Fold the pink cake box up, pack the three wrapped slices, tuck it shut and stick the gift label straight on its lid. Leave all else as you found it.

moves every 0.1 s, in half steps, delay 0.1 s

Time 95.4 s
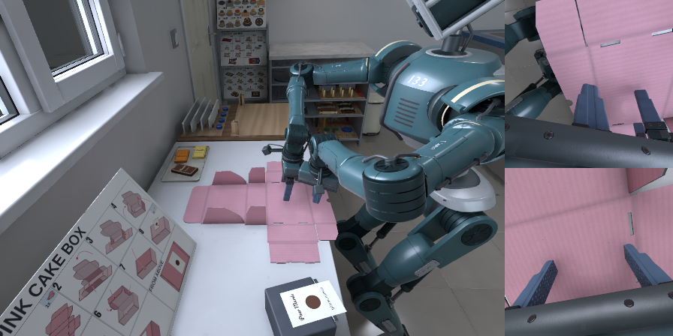C533 R521656454486599503502497600092e541578523 L548645425504597522405497531000e554574341

R500520500 L600530506514438472500
R500520500 L561542506510462483500e520538485
R500530502 L521550503503484494500e506528499
R500538502 L498544500
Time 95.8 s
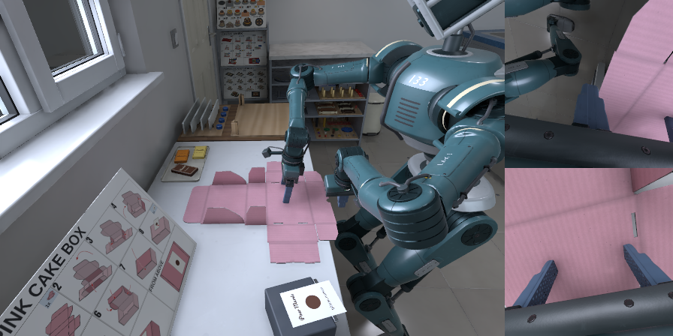C533 R521658454486599501502499600091e541579523 L562653427508595531400508501000e559581338

R500542502 L492532499500500498500
R502544502 L494524499
L492518499
L486512500
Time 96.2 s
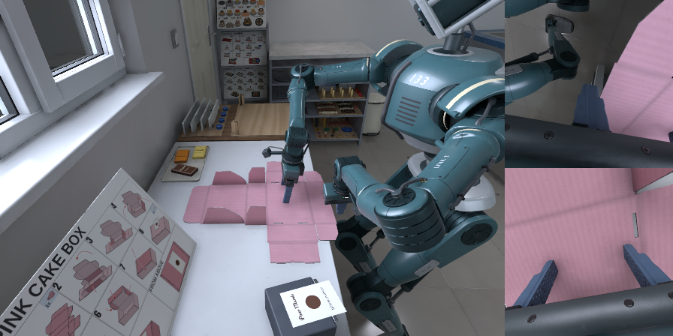C533 R521658454486599500502500600091e541579523 L562658426509595530400509501000e559584338

L476506499
L474502500
L478500499
L476500499
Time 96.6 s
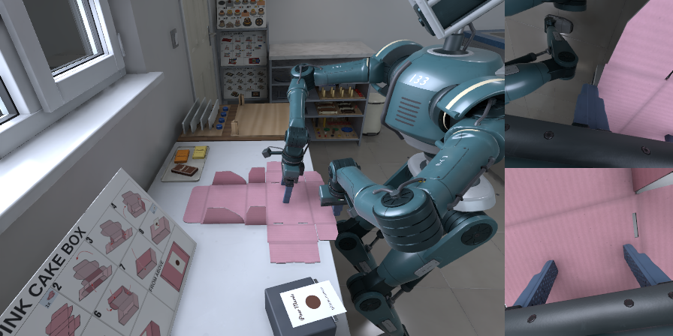C533 R521658454485599500502500600091e541579523 L559659426510595530400510502000e558584339

R502544502 L474500500
L476500501
hold
R496504501500500500500 L498502500500500500500
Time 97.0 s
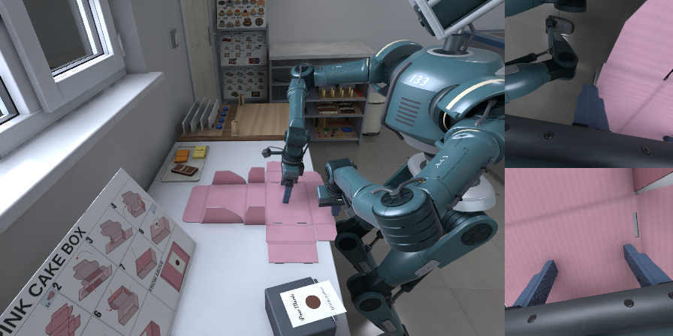C533 R520658454485599500502500600091e541579523 L558659426511595530401511502000e558584339

R498504500
hold
hold
hold
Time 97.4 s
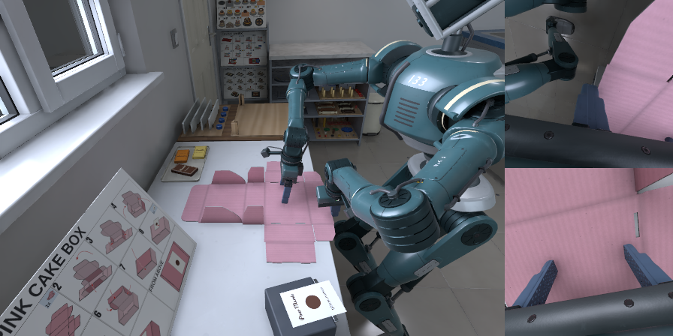C533 R520658454485599500502500600092e541579523 L558659426511595530401511502000e558584339

hold
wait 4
R502510500 L502506500502502518500
R502514500 L504508499503504534500
R502520500 L504508499501502540500
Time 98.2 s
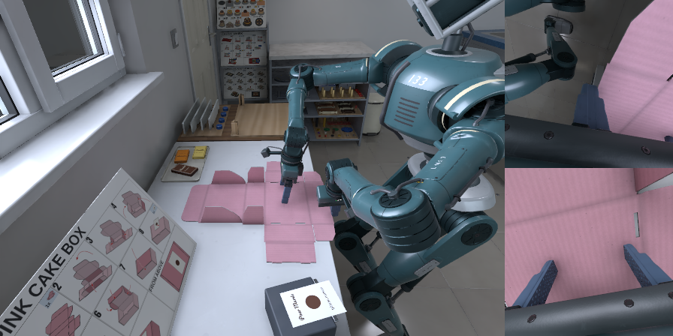C533 R520658454485599500502500600092e541579523 L558660426503595531400502503000e559585338

R502524500 L500508502501500538500
L496508503501500536500
L494508501499500535500
R502524502 L494506503499498535500
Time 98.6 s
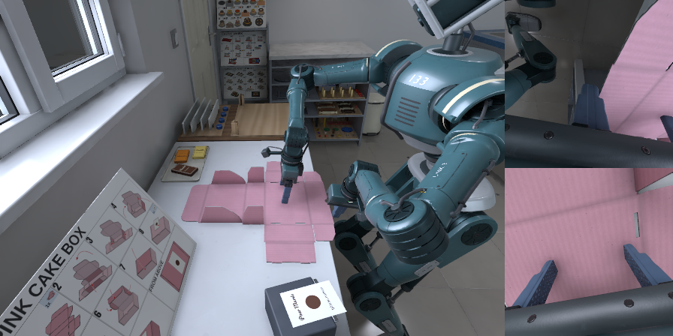C533 R520658454485599500502500600092e541579523 L558661426480593531402478503000e562590338

L492502503500498530500e538564497
L490500501500500518500e541554490
L488502498499500508500e524526495
hold
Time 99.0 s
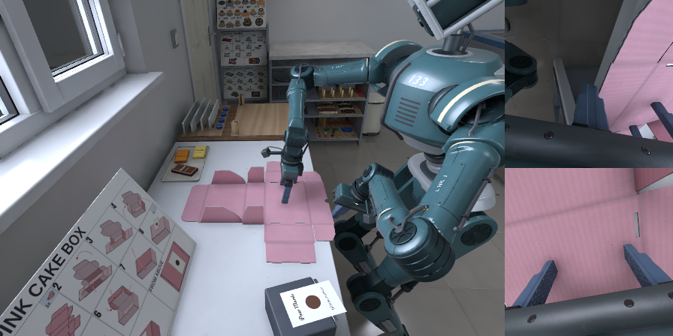C533 R520658454485599500502500600092e541579523 L557662426462587530409459503000e568601337

hold
hold
L490502499
L486502500
L484498500
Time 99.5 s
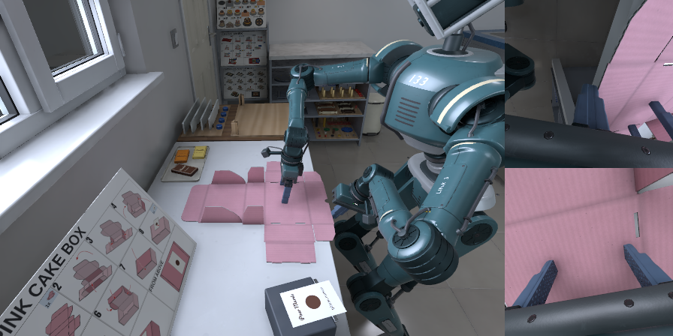C533 R520658454485599500502500600092e541579523 L556662426461587530409459503000e568601337

L484492500
L486486500
L486480502
L484476502500500500500
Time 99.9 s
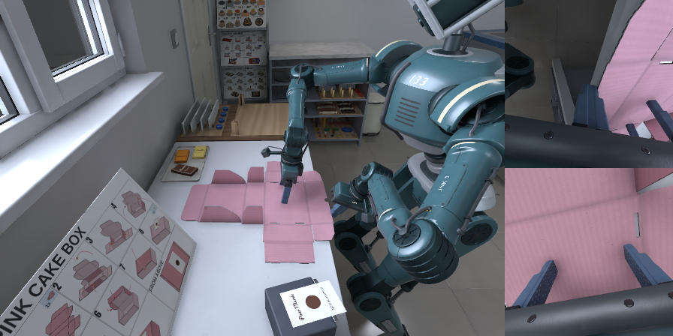C533 R519658454485599500503500600092e541579523 L556659426462588530409459503000e568600337

L482470502501500496500
L480466503503500490500
L476462503502500484500
L470462502502500482500
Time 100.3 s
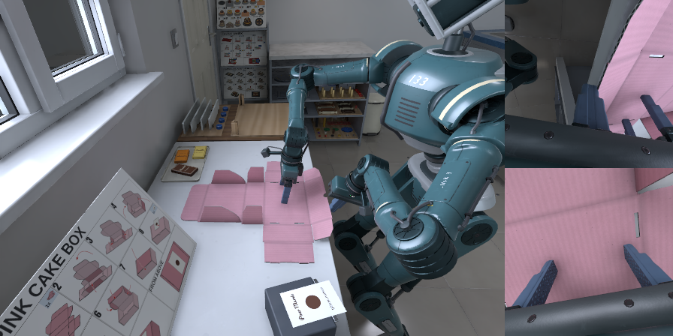C533 R519658454484599500503500600092e541579523 L554653426470590530406467503000e565594336

L466464503501500480500
L458468502501500478500
L452472503501500478500
L443484500502500484500
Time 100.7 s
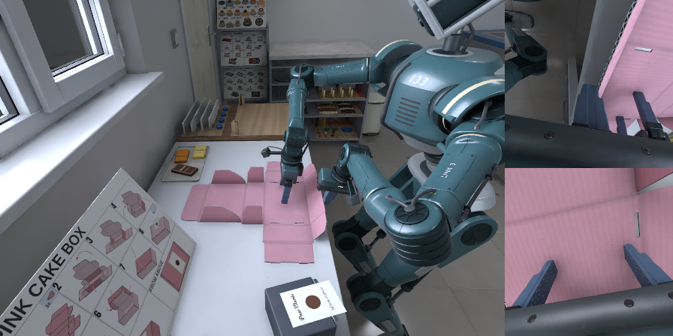C533 R519658454484599500503500600092e541579523 L547646427485594530402483504000e562586336

L439500498503498490500e489480506
L439514498501498496500e489492510
L441522500500500502500
L450530501
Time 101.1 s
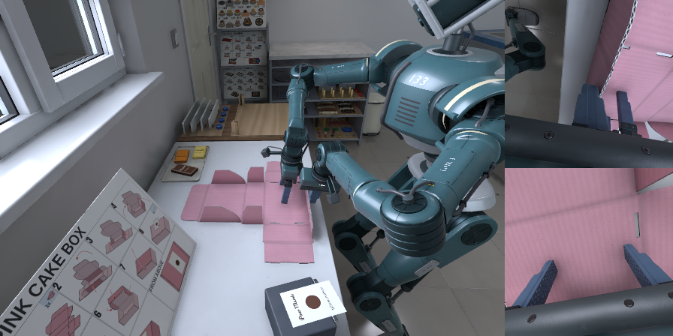C533 R519658454484599500503500600092e541579523 L536647427489594532401487503000e560584338

L460532499
L476524499
hold
hold
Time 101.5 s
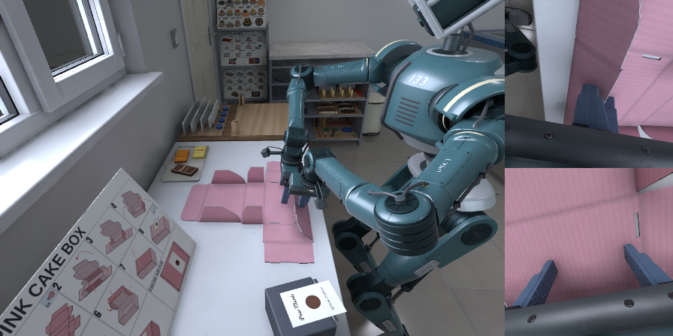C533 R519658454484599500503500600092e541579523 L531650427488594532401486504000e559586339

L513494492
L528480486500504500500
L544478486497512496500
L551486489497524492500
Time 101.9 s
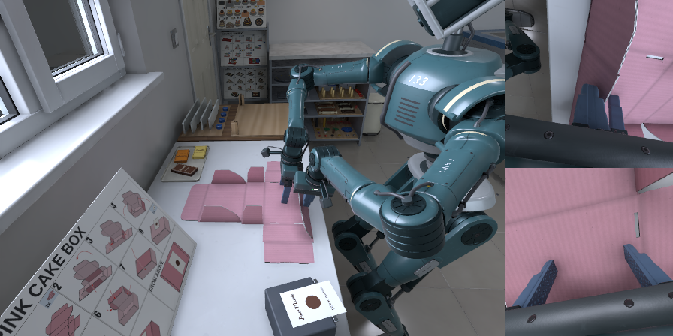C533 R519658454484599500503500600092e541579523 L537647425490594532401487507000e561584336

L558496478497544494500
L557504458498564502500
L541508430498576514500
L521508414501574520500
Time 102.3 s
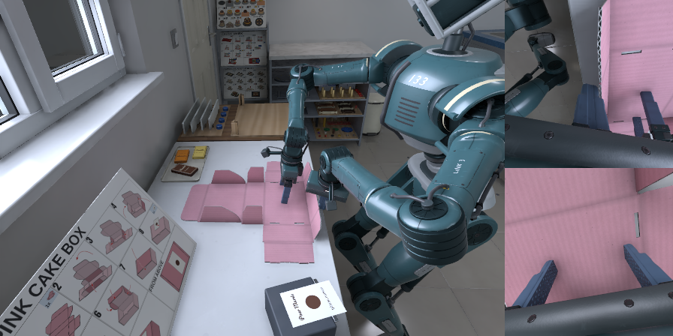C533 R519658454485599500503500600092e541579523 L548647416500595531413485547000e568582329

L506506439500550514500
L501502476
hold
hold
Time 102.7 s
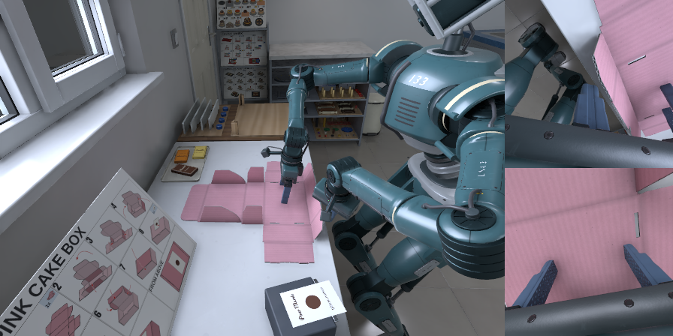C533 R519658454485599500503500600092e541579523 L549647408501595531426480564000e575580324

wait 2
L496502501
L496504501
hold
L498502500
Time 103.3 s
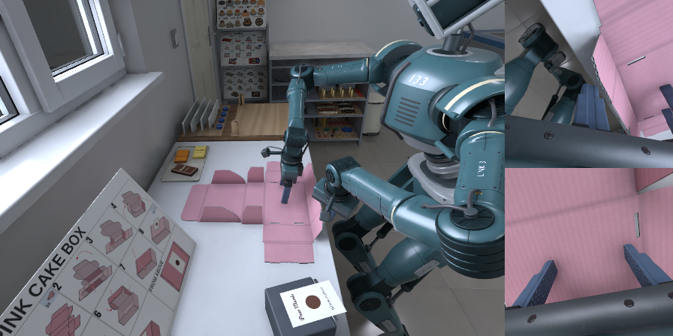C533 R519658454485599500503500600092e541579523 L549648408501595531426480564000e575580324

hold
hold
L500516486504530514500e518492485
L500526474508558527500
L477516467506568529500
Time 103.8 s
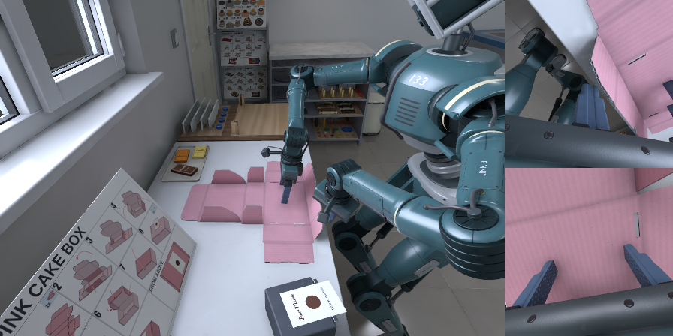C533 R519658454485599500503500600092e541579523 L549650406499594533443472577000e578579322

L448496473502566526500
L424484490499564524500
L423482511499560522500
L430484534498548518500
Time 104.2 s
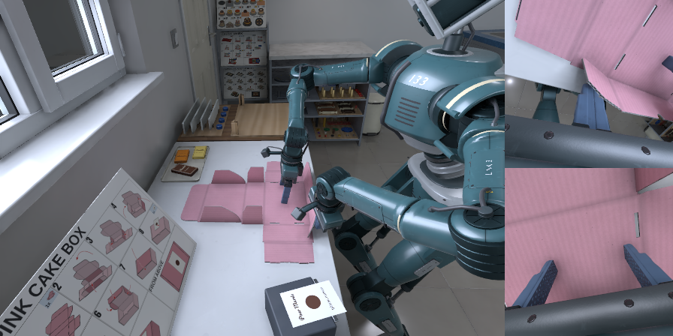C533 R519658454485599500503500600092e541579523 L536648404498594535488465593000e575577323

L442488550500534512500
L460496562499518506500
L477504566e448504546
L495512565e455504542
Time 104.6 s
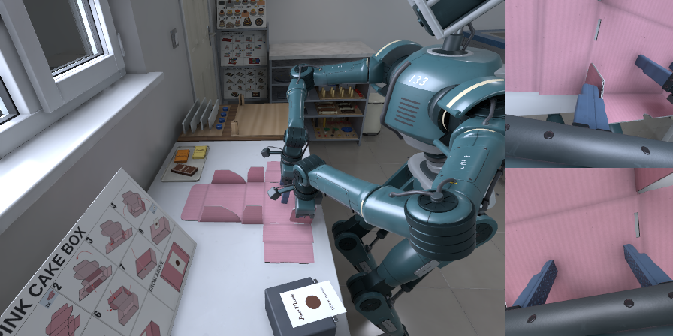C533 R519658454485599500503500600092e541579523 L528647415499594534506466594000e563578333

L510516559
L525520551
L534518540502500500500
L534516528
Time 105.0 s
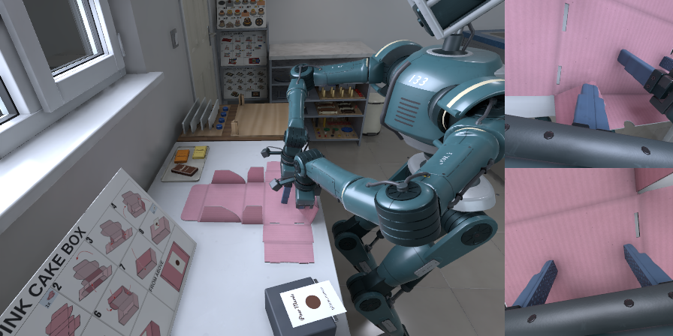C533 R519658454485599500503500600092e541579523 L532650426498594534505466594000e557581339

L528514516
L517510508
hold
hold
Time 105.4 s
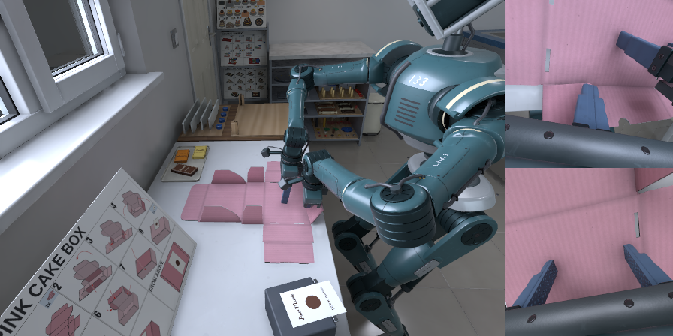C533 R519658454485599500503500600092e541579523 L536652428498594535505465594000e557582340

hold
R504520501499500496460 L488482498494500501540
R503514504501502496460 L475460495486500504540
R503490504499502496460 L459446498477498507540
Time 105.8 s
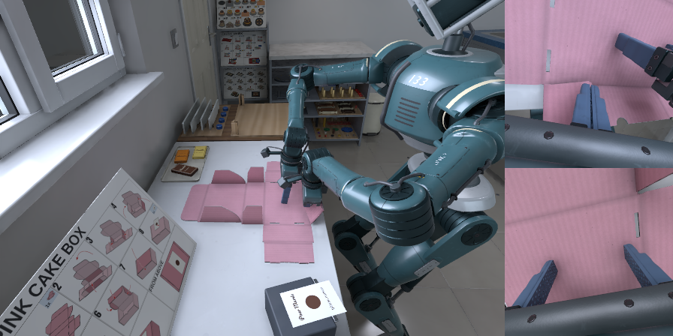C533 R520658454486599501503500600084e541579523 L534648428497595531506470595009e555580341

R503466506500502498460 L452448501473498508540
R506444515494500497460 L451464511473498510540
R520442526487498494460 L458488516475498509540
R532436542479498491460 L460508518477498509540
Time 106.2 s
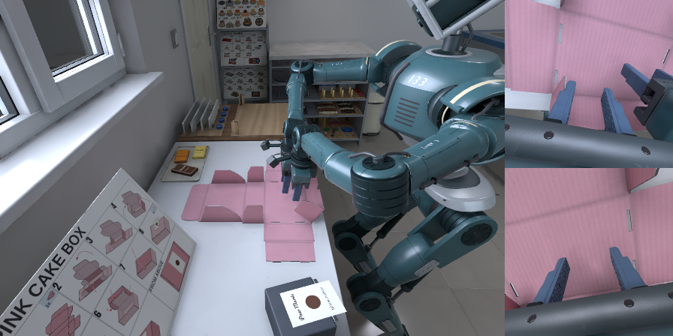C533 R522649457489599496504504600047e543575530 L524640429491599512506488599045e548573352

R544432553474498489460 L462518519481498509540
R563446560475498491462 L474540514487498506500
R581470562477498493500 L485560508492498503500
R591492558479498495500 L494562503
